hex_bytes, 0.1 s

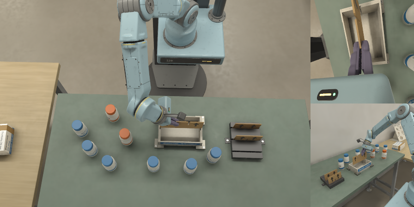R 56 1066 375, 63 78 -2, -3 0 -100, 2. Camera 1194, -2 92 39, 100 2 0

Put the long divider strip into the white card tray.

7DF7FF8207EC800803FFF
